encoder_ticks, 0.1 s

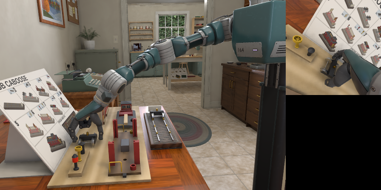R joints 74 6 -95 42 48 -54 67, 750 -39 33, 0 0 -100, 97 -23 0, 76, tips 15 1 124, 24 92 125, 6 92 125, -10 40 66, -21 39 60. Torso joints 672. Base. Camera 764 716 358, -28 -93 -23, -96 29 -3
2888,2121,963,2524,2597,1436,2806,76,15,1,124,24,92,125,6,92,125,-10,40,66,-21,39,60,672,0,0,2048

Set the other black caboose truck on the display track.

2888,2121,963,2525,2597,1436,2806,71,15,5,124,24,88,125,6,89,125,-10,40,66,-21,39,60,672,0,0,2048
